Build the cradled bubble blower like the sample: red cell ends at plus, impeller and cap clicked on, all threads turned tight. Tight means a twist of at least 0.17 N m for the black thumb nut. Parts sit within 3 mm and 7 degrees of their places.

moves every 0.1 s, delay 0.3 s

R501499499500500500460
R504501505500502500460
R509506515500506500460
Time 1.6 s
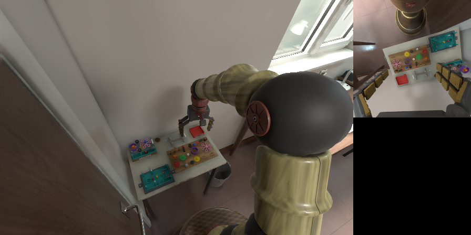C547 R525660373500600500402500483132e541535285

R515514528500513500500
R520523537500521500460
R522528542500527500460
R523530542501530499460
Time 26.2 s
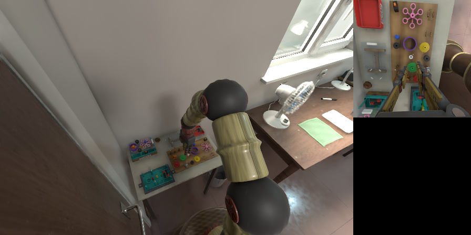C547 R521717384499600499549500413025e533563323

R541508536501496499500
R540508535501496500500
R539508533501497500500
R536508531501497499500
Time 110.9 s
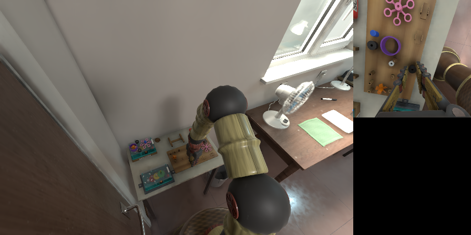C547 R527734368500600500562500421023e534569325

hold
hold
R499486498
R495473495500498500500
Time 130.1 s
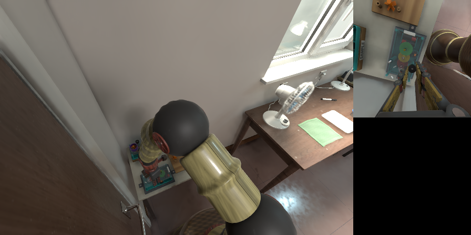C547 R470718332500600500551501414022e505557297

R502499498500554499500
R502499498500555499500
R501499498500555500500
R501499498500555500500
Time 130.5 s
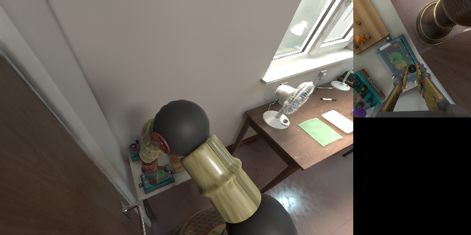C547 R470718332500600500475500403022e505557297

R501499498500555500500
R501499498500555500500
R501499498500554499500
R501499498500554499500
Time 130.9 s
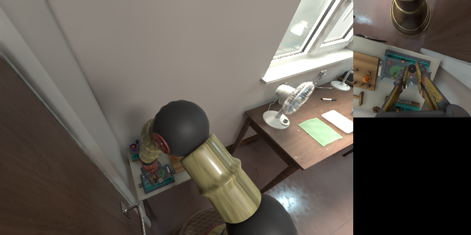C547 R470718332500600500418500442022e505557296

R501499498500555499500
R501499498500555500500
R501499498500555500500
R501499498500555499500
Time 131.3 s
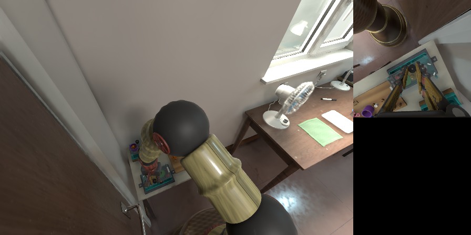C547 R470718332500600500404500527022e505557296

R500499498500554499500
R500499498500554500500
R500499498500555500500
R500499499500555500500
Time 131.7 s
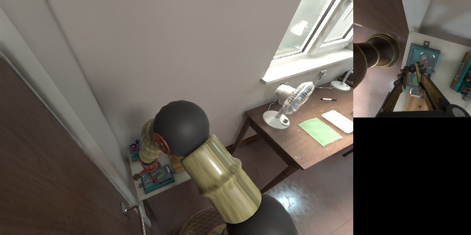C547 R470719332500600500452500588022e505557296

R500499499500555500500
R500499499501551500500
R500499499501532500500
R501498499500512500500
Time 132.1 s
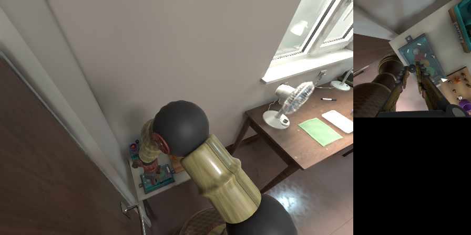C547 R470719332500600499529501596022e505557297

R501498499500502500500
hold
hold
R501498499500500500510
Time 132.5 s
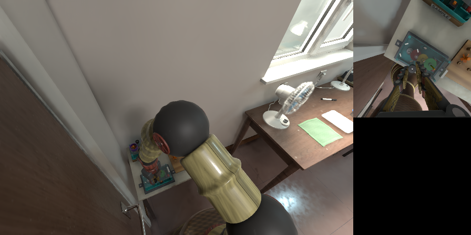C547 R470719332500600500555500583022e505557297

hold
hold
hold
hold
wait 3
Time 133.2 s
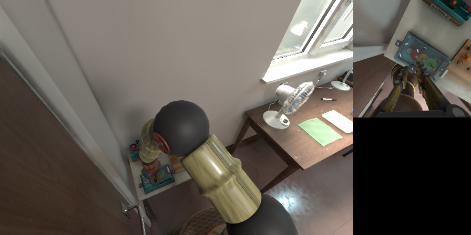C547 R470719332500600499555500583025e505557297

R501499500500496500500
R501499499500478500500
R501498499500458500500
R501498499500448500500
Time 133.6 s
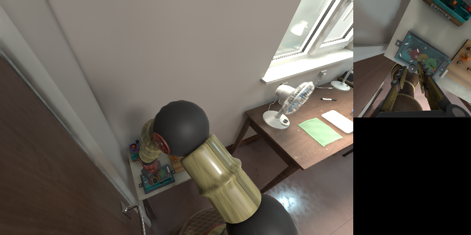C547 R470719332500600499554500584032e505557297

R501498499500446501500
R501498499500445501500
R501498500500445500500
R501498500500445500500
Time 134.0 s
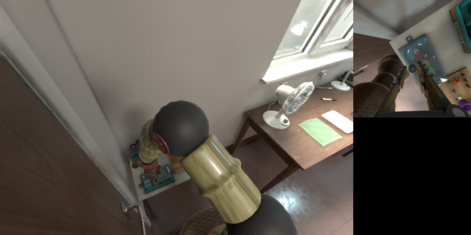C547 R470719332501600500499500600032e505557297

R501499499499445500500
R502499499499445500500
R501498500500446500500
R501498500500446501500
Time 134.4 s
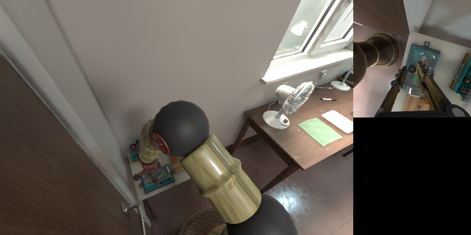C547 R470718332500600500427500569032e505557297

R501498499500445500500
R502499499500445500500
R501498499500445500500
R501498500499446500500
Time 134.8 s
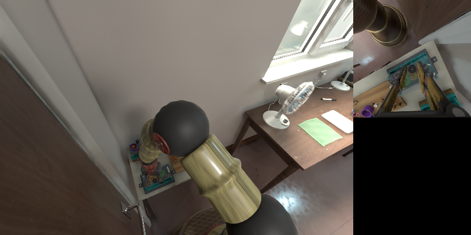C547 R470719332500600500400500497032e505557297

R501498500500446500500
R501499499500445500500
R501499499500445500500
R501498499499445500500
